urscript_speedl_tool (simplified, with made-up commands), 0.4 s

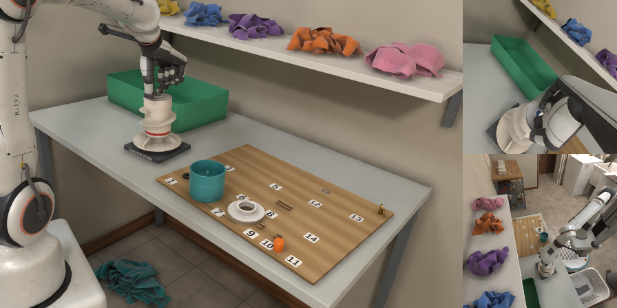R -187 394 1145, 0 100 4, 32 -3 95, 12, tips 25 43 155, 25 88 157, 9 64 89, -14 61 80, -31 59 72. Base. Camera 572, 4 44 90, 100 -8 0

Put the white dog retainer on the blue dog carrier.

speedl(in_tool([0.001, -0.001, 0.008, 0.00, 0.00, 0.00]), a=5)
rq_move(255)
set_thumb([0.000, 0.000, 0.000])
set_index([0.000, 0.000, 0.000])
set_middle([0.000, 0.000, 0.000])
set_ring([0.000, 0.000, 0.000])
set_little([0.000, 0.000, 0.000])
set_base([0.000, 0.000, 0.000])
